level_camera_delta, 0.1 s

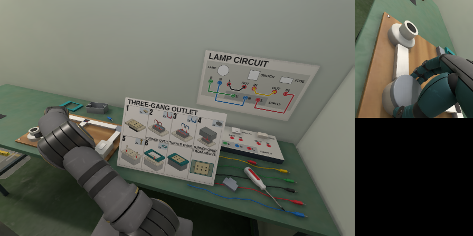R -505 555 557, -2 100 2, -72 -3 69, 48, tips 13 9 104, 18 69 105, 3 69 105. Base. Camera 600, 5 58 81, 100 -8 0

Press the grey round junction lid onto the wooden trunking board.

R500511500500500500485t502529494i499481497m501490498
